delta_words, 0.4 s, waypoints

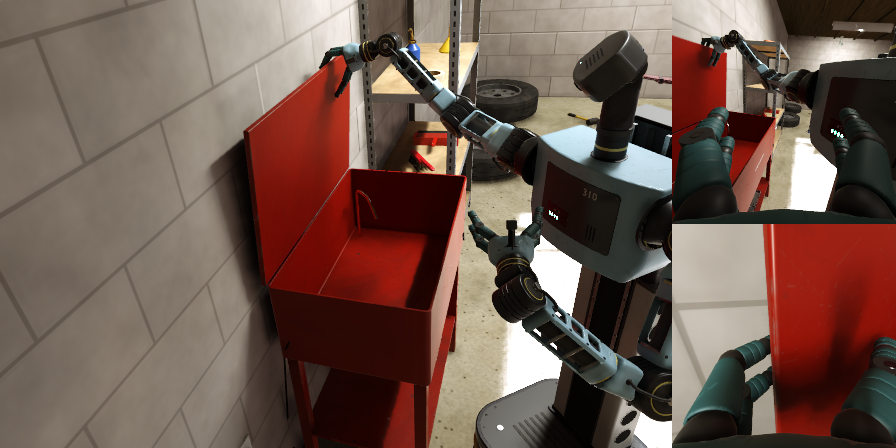R -72 413 1621, -90 30 31, 28 95 -9, 81, tips 18 -6 130, 19 92 115, -19 92 115, -19 -5 129. L 300 575 891, 17 -10 98, 98 -8 -18, 112, tips 19 66 131, 19 -66 131, -19 -66 131, -19 66 131. Camera 1707, -5 52 85, 100 9 0

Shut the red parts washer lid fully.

R right 37 down 6 near 12 tipnear 1 tipright 3t500500500i500500500m500500500r500501499 L right 0
